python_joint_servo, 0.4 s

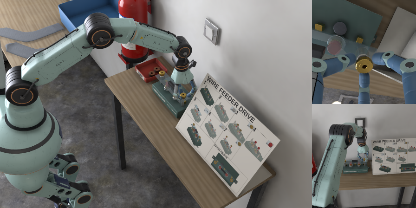R joints 13 45 67 -5 57 85, 606 -171 121, 4 -12 -99, -9 -99 11, 29, tips 0 -23 146, 20 11 146, -19 11 146. Torso joints 269. Base. Camera -75 -1178 1361, 32 60 -73, 88 -47 1
arm.servo_j([0.228, 0.783, 1.170, -0.089, 0.986, 1.483])
arm.gripper.move(0.029)
arm.move_thumb(0.000, -0.023, 0.146)
arm.move_index(0.020, 0.011, 0.146)
arm.move_middle(-0.019, 0.011, 0.146)
torso.move(0.269)
base.move(0.000, 0.000, 0.000)

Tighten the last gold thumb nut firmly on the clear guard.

arm.servo_j([0.229, 0.784, 1.169, -0.087, 0.987, 0.601])
arm.gripper.move(0.032)
arm.move_thumb(0.000, -0.024, 0.146)
arm.move_index(0.020, 0.012, 0.146)
arm.move_middle(-0.020, 0.012, 0.147)
